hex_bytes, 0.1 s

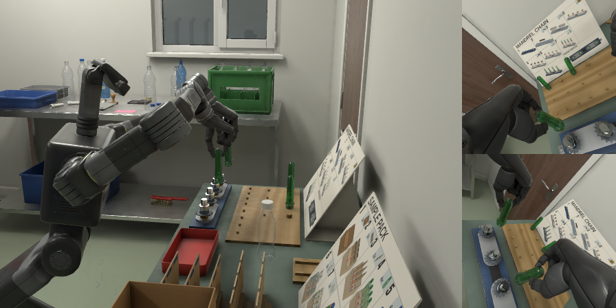R -35 415 1474, 1 100 0, 87 -1 50, 10, tips 16 28 124, 16 61 126, 7 45 63, -10 43 56, -22 41 51. L -8 416 1670, 7 100 -1, -100 7 3, 9, tips 15 -30 124, 16 -62 125, 7 -45 62, -10 -42 57, -22 -42 51. Base. Camera 1475, 0 27 96, 100 -1 0

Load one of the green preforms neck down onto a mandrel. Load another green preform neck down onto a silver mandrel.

84E79F84D8097EE7E8FFF8008008008008008008008008008008008008008008007CA88084F8017FF7D1FFF800800800800800800800800800800800800800800800800800800
